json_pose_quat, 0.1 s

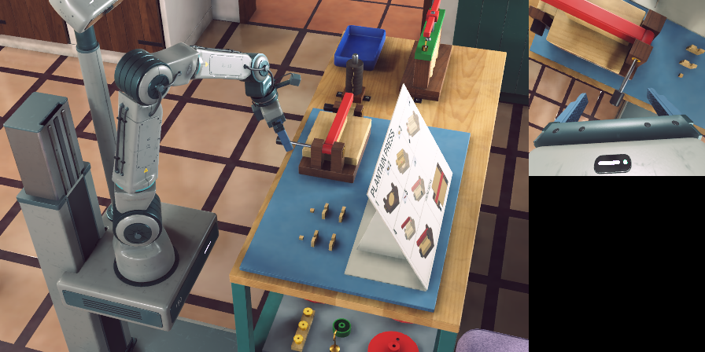R 312 372 124, 30 12 -94, 49 -87 4, 109. Base. Camera 813 -1171 1398, -26 71 -66, 95 31 -4
{"arm": {"position": [0.312, 0.372, 0.124], "rotation": [0.021, -0.953, -0.252, -0.165], "gripper": 0.109}, "base": [0.000, 0.000, 0.000]}

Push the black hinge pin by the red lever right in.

{"arm": {"position": [0.316, 0.372, 0.127], "rotation": [0.020, -0.932, -0.333, -0.142]}}
